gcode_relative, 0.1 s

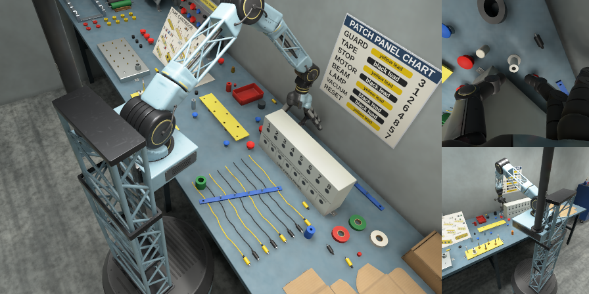R 761 -154 101, -12 -10 -99, 60 -80 0, 39, tips 0 -32 176, 30 124 158, 0 30 178, -30 125 157. Base. Camera -343 -671 1228, 49 43 -76, 71 -70 6

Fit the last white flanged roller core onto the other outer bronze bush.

G91 G1 X-1.3 Y0.1 Z-9.1 A0.0 B0.0 C0.0 S38.3
